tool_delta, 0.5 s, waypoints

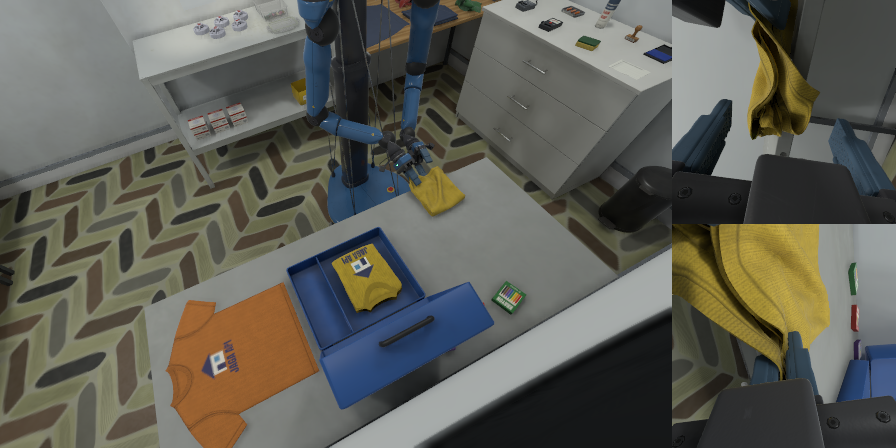R 265 1011 862, 52 46 -72, 19 -88 -43, 10. L 326 1038 967, 26 5 -96, -2 100 5, 94. Base. Camera 1823, -6 83 55, 100 8 0

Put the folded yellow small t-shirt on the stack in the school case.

R500500500500500500496 L478490569498499499500 B500500500
